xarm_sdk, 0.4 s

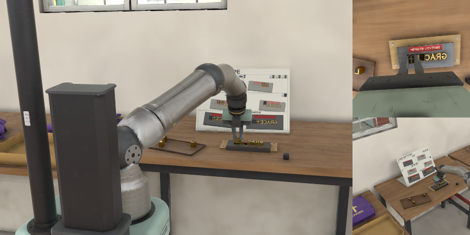R 787 -207 51, 34 0 -94, 0 -100 0, 15. Base. Camera -883 -385 608, 93 24 -27, 24 -97 -3
arm.set_servo_cartesian([787.5, -206.9, 51.1, -179.9, -19.8, 0.0])
arm.set_gripper_position(116)
base.move(0.0, 0.0, 0.0)

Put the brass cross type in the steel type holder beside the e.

arm.set_servo_cartesian([788.4, -217.6, 49.3, -179.9, -19.9, 0.0])
arm.set_gripper_position(0)
base.move(0.2, 0.0, 0.0)
